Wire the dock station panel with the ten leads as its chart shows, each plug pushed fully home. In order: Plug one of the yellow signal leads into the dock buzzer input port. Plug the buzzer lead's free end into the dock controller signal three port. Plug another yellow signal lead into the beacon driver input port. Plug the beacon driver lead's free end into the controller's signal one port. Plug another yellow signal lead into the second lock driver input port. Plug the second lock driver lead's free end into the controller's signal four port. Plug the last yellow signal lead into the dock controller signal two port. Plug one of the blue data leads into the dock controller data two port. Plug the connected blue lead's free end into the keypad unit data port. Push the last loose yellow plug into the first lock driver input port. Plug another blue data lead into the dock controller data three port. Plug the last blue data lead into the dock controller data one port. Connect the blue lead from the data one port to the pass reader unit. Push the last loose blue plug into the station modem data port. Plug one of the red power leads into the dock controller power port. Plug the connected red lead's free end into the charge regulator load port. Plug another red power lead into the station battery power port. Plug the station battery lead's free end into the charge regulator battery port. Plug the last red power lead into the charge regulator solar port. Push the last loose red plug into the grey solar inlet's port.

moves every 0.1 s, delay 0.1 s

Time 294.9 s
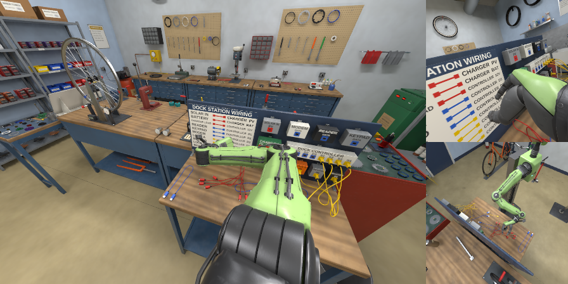C536 R514613408500553585595473517017t515524624i515569626m506544574r490541566e558583339 E440536

R503499497 B517501523
R503500498 B508501509
R504500499 B506501500
B513501499
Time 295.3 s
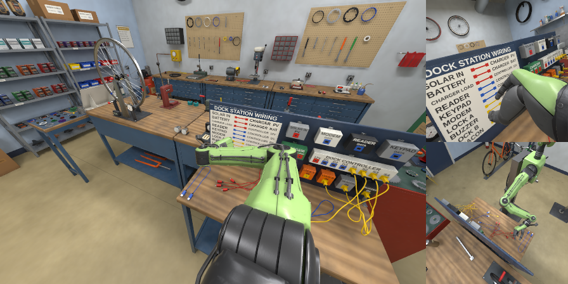C535 R515613408500553585595473517017t515524624i515569626m506544574r490541566e558583339 E440536

B524501499
R494501502500500499500 B535501498
B544501497
B551500497
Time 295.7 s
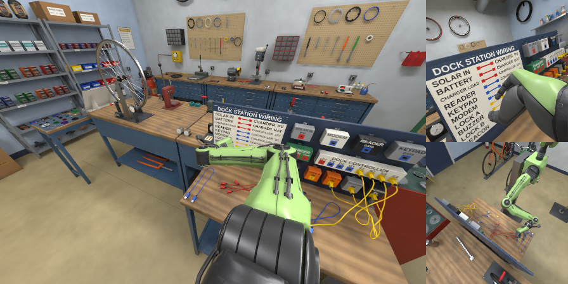C535 R514612408500553585595473517017t515524624i515569626m506544574r490541566e557583340 E440536

R500500500 B557500496
B562500498
B565500499
B567500499
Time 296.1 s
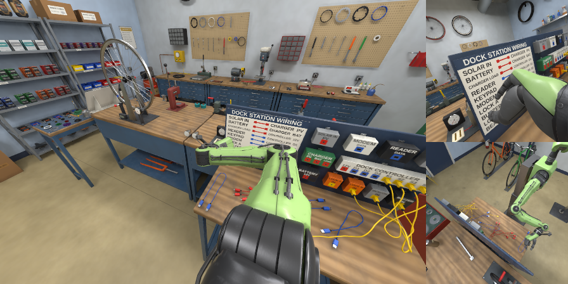C535 R514612408500553585595473517017t515524624i515569626m506544574r490541566e557583340 E440536

B567500499
B566500498
B562500498
B556500499
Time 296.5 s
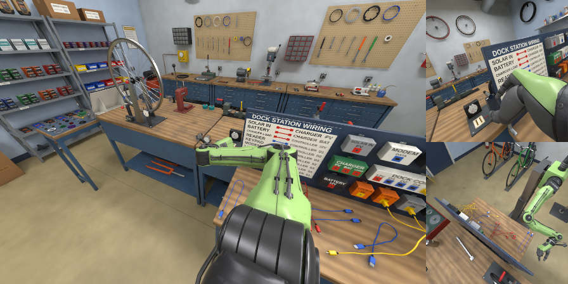C535 R514613408500553585595472517017t515524624i515569626m506544574r490541566e558583339 E440536

B550500499
B543500499
B534500499
B524500499
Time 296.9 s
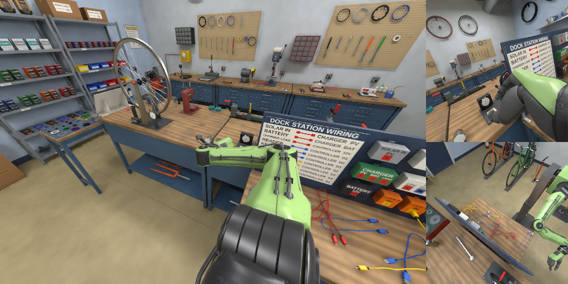C536 R515613408500553585595472517017t515524624i515569626m506544574r490541566e558583339 E440536

B513500499
B504500499
B500500495
B499500485
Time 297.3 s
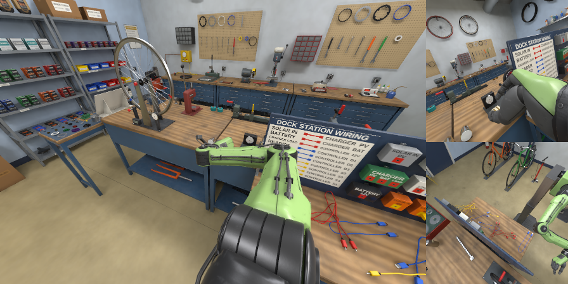C536 R515613408500553585595472517017t515524624i515569626m506544574r490541566e558583339 E440536

B500500474
B500500464
R501500500 B500500454
B500500446
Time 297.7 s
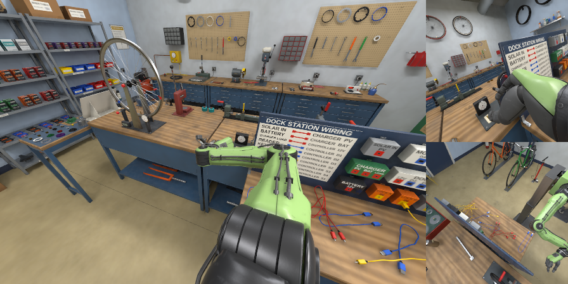C535 R515613408500553585595472517017t515524624i515569626m506544574r490541566e558583339 E440536

R502500499500501500500 B500500438
B500500432
B500500428
B500500424
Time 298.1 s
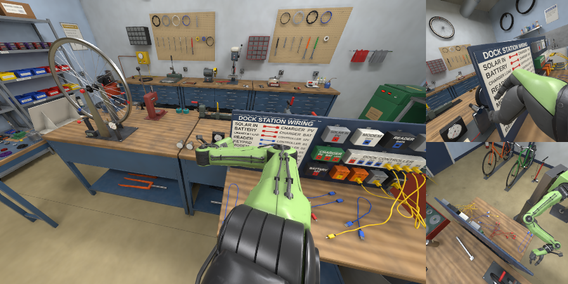C535 R515613408501553585595472516017t515524624i515569626m506544574r490541566e557583339 E440536

B500500422
B501500421
B501500421
B500500423
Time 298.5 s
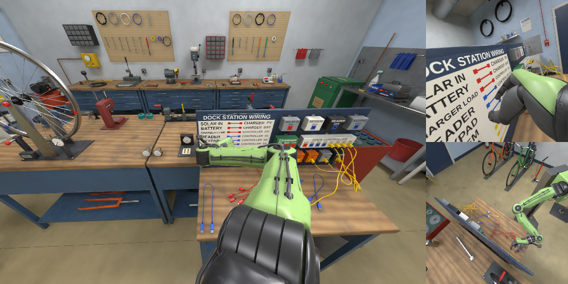C535 R515613408501553585595473516017t515524624i515569626m506544574r490541566e557583339 E440536

B500500426
B500500431
B500500437
B500500444
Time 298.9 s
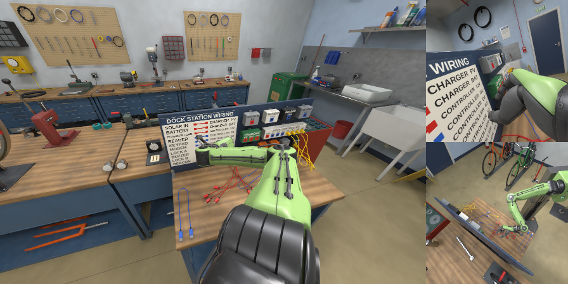C535 R515613408501553585595473516017t515524624i515569626m506544574r490541566e557583339 E440536

B500500451
B500500459
B500500469
R499499500 B500500480
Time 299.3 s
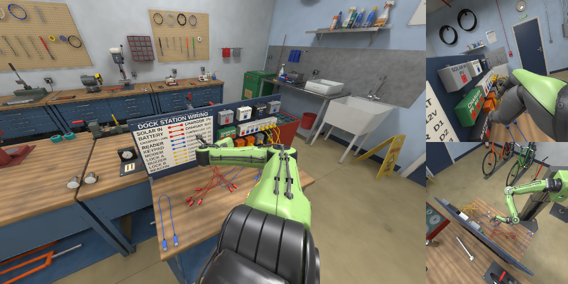C535 R515613408501553585595473516017t515524624i515569626m506544574r490541566e557583339 E440536

R498499500 B500500490
hold
R498500499501500500500
hold
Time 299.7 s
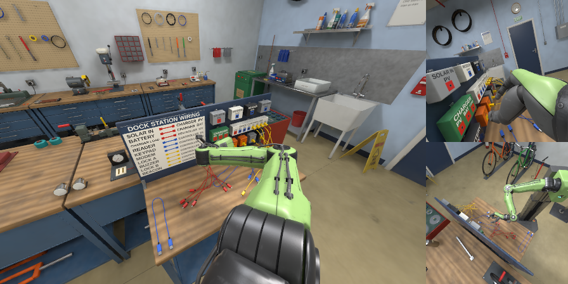C535 R515613408501553585595473517017t515524624i515569626m506544574r490541566e557583339 E440536

R500500500
hold
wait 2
R500501500
R500506500e500506500
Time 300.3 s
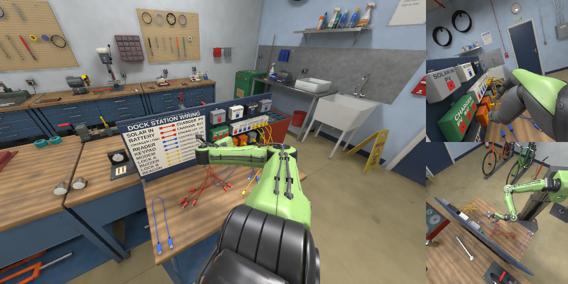C535 R514612408501552585595473516017t515524624i515569626m506544574r490541566e557582339 E440536

R500513500e500514500
R499518500e500519500
R499522500e500521500
R499527500e501524499
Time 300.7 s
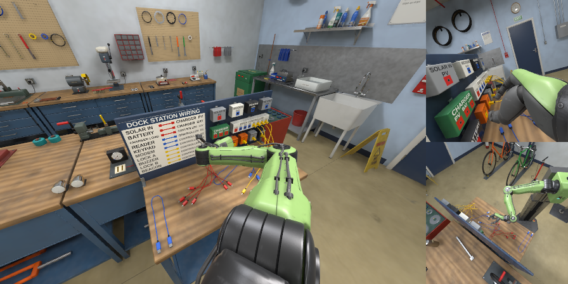C535 R515612408501552585595473516017t515524624i515569626m506544574r490541566e557582339 E440536

R499526499e501524499
R499524499e500522500
R499522500e500522500
R499523500e500522500
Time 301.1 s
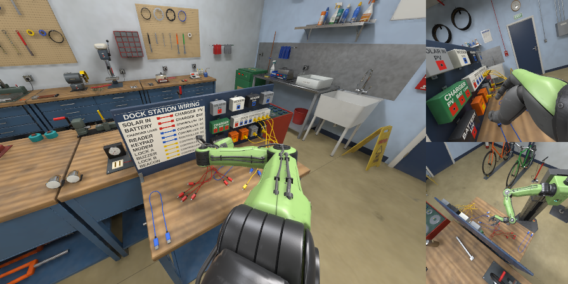C535 R515613408500553585595473517017t515524624i515569626m506544574r490541566e558583339 E440536

R499522500e500522500
R499522500e500522500
R499522500e500522500
R499523500e500522500
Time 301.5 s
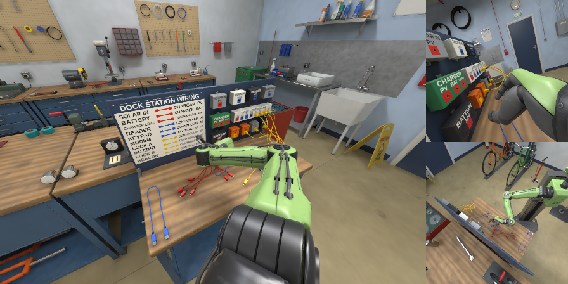C535 R515613408500553585595473517017t515524624i515569626m506544574r490541566e558583339 E440536

R499523500e500522500
R499523500e500522500
R499520500e500522500
R499516500e499520501
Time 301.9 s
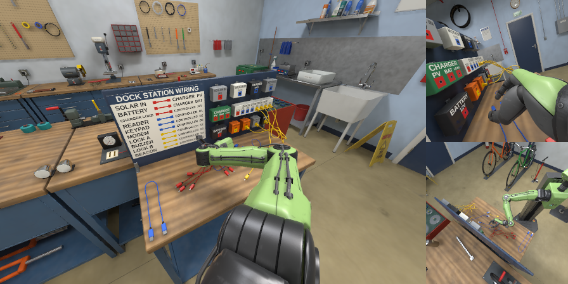C535 R515613408500553585595473517017t515524624i515569626m506544574r490541566e558583339 E440536

R499510500e499514501
hold
R500500499
hold
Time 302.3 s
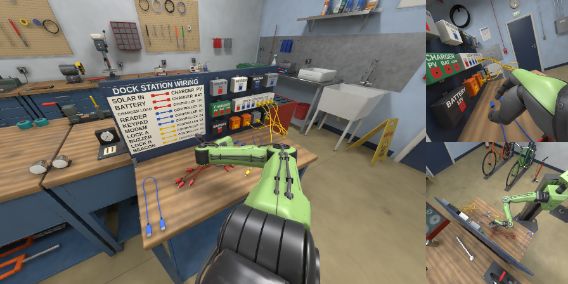C535 R514611408501552585595473516017t515524624i515569626m506544574r490541566e557582339 E440536

hold
hold
R507505503500505502500
R514509507499510504500
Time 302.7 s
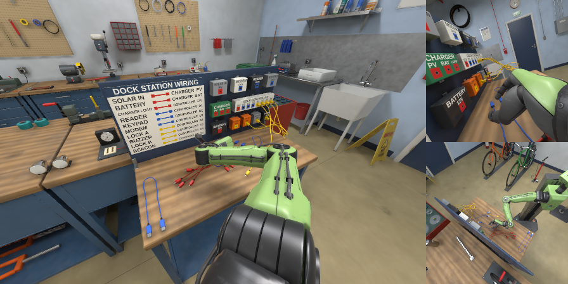C535 R515612408501552585595473516017t515524624i515569626m506544574r490541566e557582339 E440536

R522513511499516507500
R527514515500520508500
R529509518501522509500
R528504519501523510500
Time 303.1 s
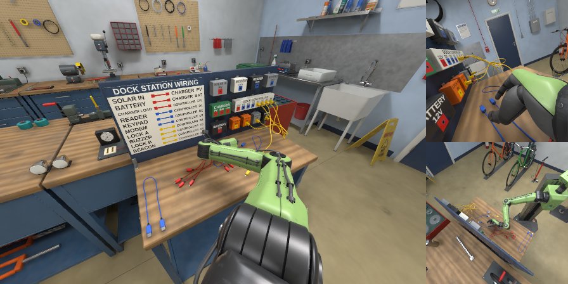C535 R525617414517554582598483491017t515524624i515569626m506544574r490541566e554590338 E440536

R528512515500522509500
R526523509499518508500
R520525503499512505500
R512520499499506502500
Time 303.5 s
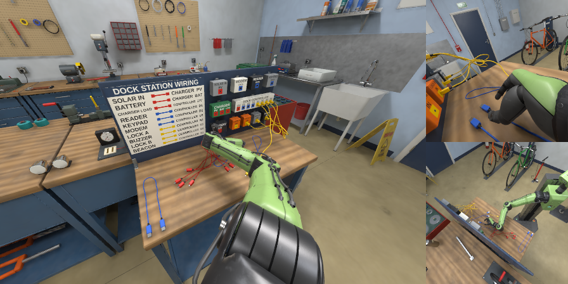C535 R538624419533558574592496462017t515524624i515569626m506544574r490541566e546596339 E440536

R505511498
hold
hold
hold
hold
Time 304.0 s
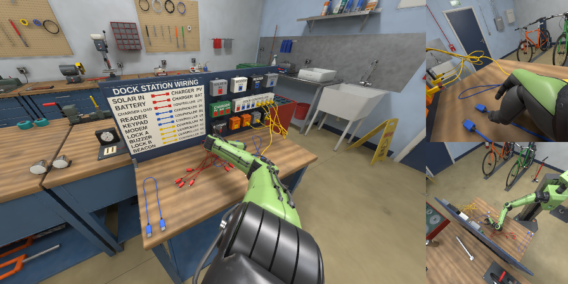C535 R540628419535559573591496459017t515524624i515569626m506544574r490541566e545598338 E440536

hold
R500500500
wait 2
R506501510499503503500t500501500
R511502520498506507500
R513504524497507510500
R514507523497506510500
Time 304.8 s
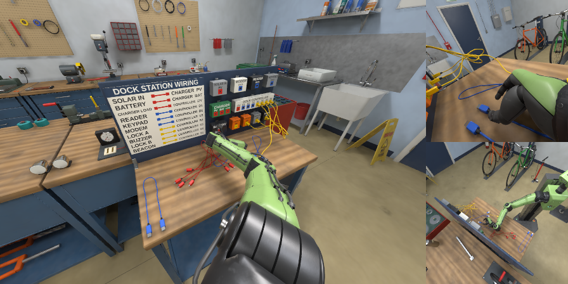C535 R542629423535562570589500455017t515525624i515569626m506544574r490541566e541597340 E440536

R511508517498503508500
R507508510499501506500
R503507505
R500505501500500501500
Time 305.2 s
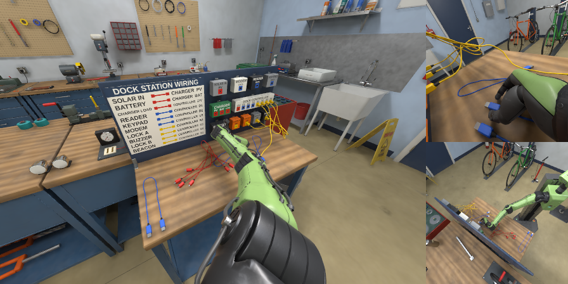C535 R547633431531569566586509450017t515525624i515569626m506544574r490541566e534595343 E440536

hold
R500501500
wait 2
R499502500t500503500i500497500
R499503500t500506499i500494499m500500499
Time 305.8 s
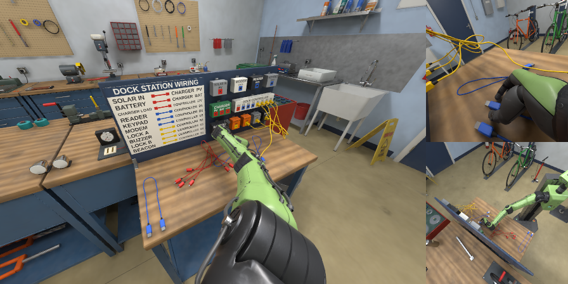C535 R547634431530569566586510450016t515525624i515569626m506544574r490541566e533595344 E440536

Rt501514497i502485496m500500497r500500498
Rt502523492i503476491r500500497
R499501501t503524491i504477490m500500497r500500497
Rt502519493i503482493m500500497r500500497
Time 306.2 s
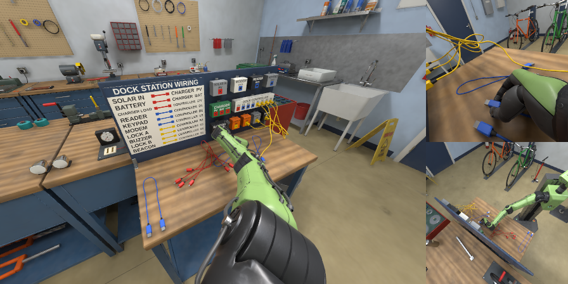C535 R547634431530569566586510450004t516533623i516560624m506544572r490541564e533595343 E440536

R500500500500500500500t502519493i501480492m500500497r500500497
R500500500m500500497
Rt504520493i502478491m500500497r500501497
Rt504522491i504477490m500500497
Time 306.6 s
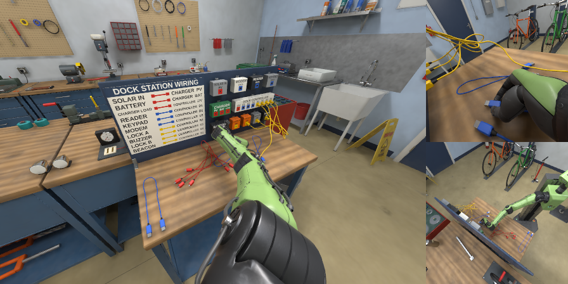C535 R547634431530569566586510450002t514535623i516560624m507544568r490541560e533595343 E440536

R500500500
R501493500501501499500m500500497r500501498
R503484499502502498500
R504475498503501496500t507521492i498477489m500501498r500501498
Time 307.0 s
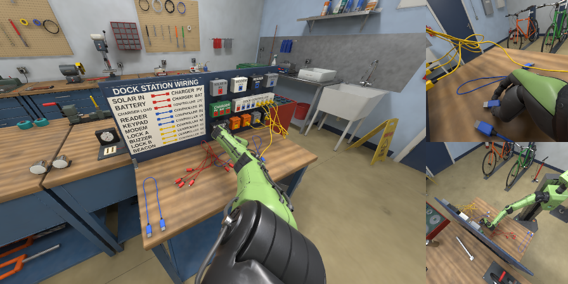C535 R547633431531569566586510450001t513536622i523559624m507544565r490542558e533595343 E440536

R505469497504501494500t505521492i497478490
R505466498505499493500
R504466499506497492500
R501466500506495491500
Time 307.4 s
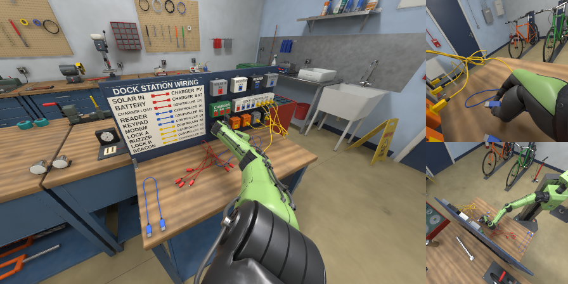C535 R549621430537562570586506449003t513535623i517560624m507545563r490543556e539591344 E440536

R499468500505494491500
R497475500504495493500
R497483500503496495500
R498491500
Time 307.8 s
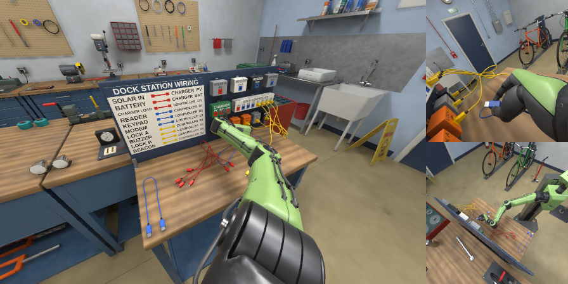C535 R549607431538551577590499456002t513535623i517560624m507545563r490543556e545586344 E440536

hold
hold
R500500500
hold
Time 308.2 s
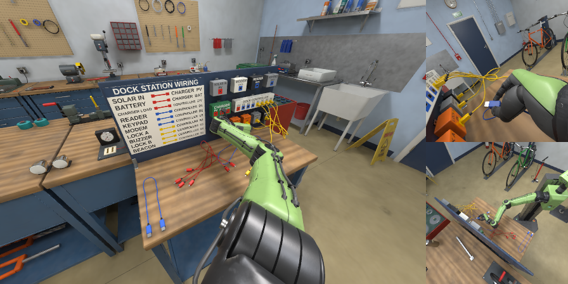C535 R548605431538550578591497458002t513535623i517560624m507545563r490543556e547585343 E440536

R500498500
R500494500e501494500
R500488500e501488500
R500484499e501484500
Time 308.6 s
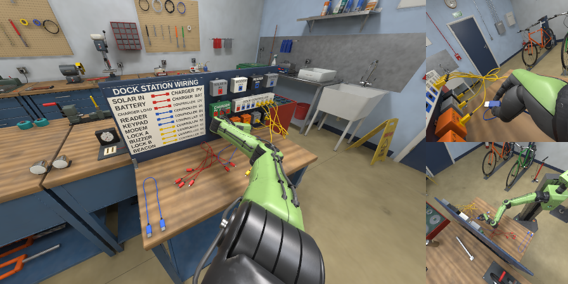C535 R548604431538550578591497458002t513535623i517560624m507545563r490543556e546585343 E440536

R500481499e501481500
R499477499e501478500
R500474500e501477500
R500474500e501477501
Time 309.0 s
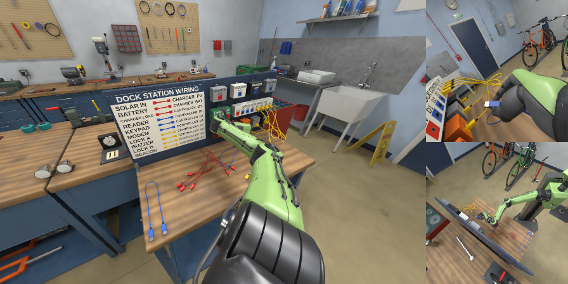C535 R548604431538550578591497458002t513535623i517560624m507545563r490543556e547585344 E440536

R500477499e501478500
R500477499e501478500
R500478500e501478500
R500478500e501479500
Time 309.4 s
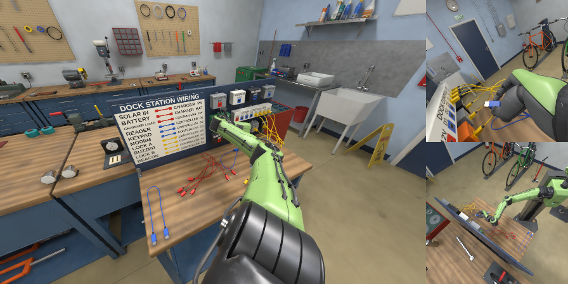C535 R548603431538550578591497458002t513535623i517560624m507545563r490543556e547585344 E440536

R500479499e501479500
R500478499e501478500
R500477499t506523491e501478500
R500477499e501478500
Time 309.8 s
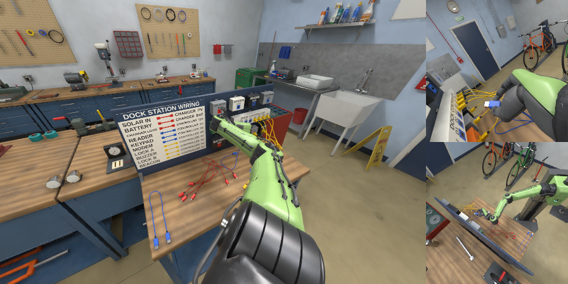C535 R548603431538550578591497458002t513535623i517560624m507545563r490543556e547585344 E440536

R500477500500499500500e501478500
R500478500e501478500
R500478499e500478500
R500478499500500500500e500478500
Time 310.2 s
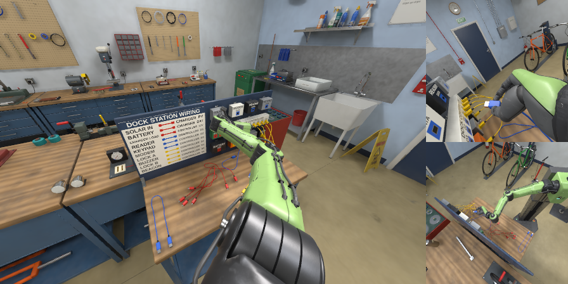C535 R548603431538549578591497458002t513535623i517560625m507545563r490543556e547585344 E440536

R500477499e500478500
R500477500e500478500
R500478500e500479500
R500479500e500479500
